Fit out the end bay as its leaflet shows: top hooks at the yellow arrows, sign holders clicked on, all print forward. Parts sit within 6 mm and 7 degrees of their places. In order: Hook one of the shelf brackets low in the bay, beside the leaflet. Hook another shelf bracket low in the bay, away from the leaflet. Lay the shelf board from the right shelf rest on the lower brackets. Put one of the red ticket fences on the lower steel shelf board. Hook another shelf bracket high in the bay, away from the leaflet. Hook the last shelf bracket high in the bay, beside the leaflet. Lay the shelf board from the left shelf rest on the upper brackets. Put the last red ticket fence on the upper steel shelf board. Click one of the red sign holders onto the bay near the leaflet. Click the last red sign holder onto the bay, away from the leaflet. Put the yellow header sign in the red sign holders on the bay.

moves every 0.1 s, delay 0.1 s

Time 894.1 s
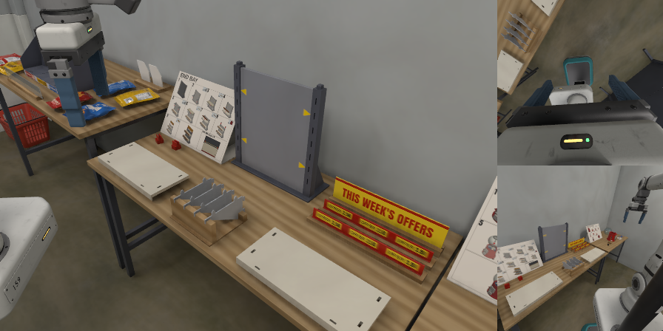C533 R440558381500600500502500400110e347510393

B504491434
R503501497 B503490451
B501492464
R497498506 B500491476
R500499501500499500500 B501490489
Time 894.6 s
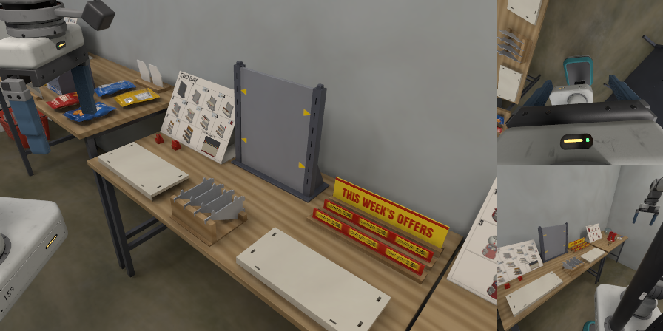C533 R437557365501600500486500401110e349510391

R502501499 B506490493
R500500501 B513490497
B519491505
B525492514
B532492518
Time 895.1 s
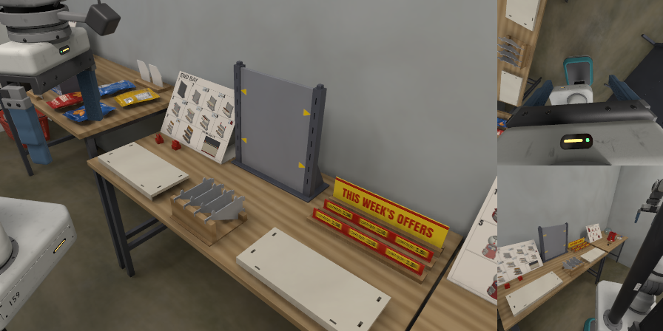C533 R443557359501600500482500402110e354510389

B537493519
B541494519
B545495519
B548495520
B551496520
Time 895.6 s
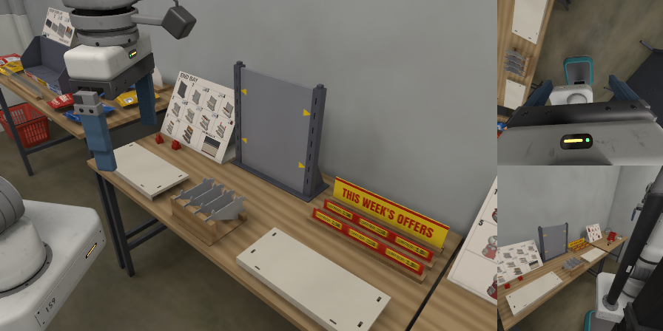C533 R465557355501600500482500402110e375510385

B552497520
B552498521
B551499521
B549499521
R500500501 B546500522
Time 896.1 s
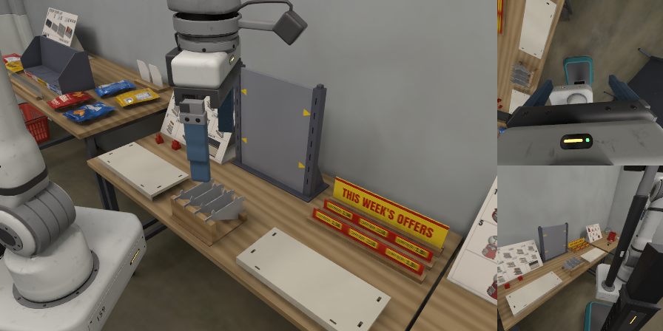C533 R492557350500600500482500402110e402510380

B543501522
B539501522
B533502520
B527502519
B521503517
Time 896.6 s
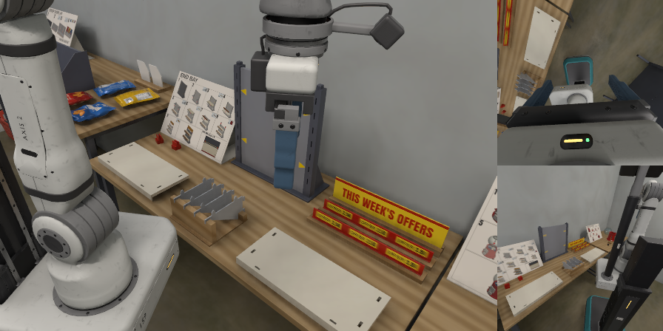C533 R514557347500600500483500401110e424510376

B514503515
B507504511
B502504511
R498499499 B501504518
R499499500 B502505530
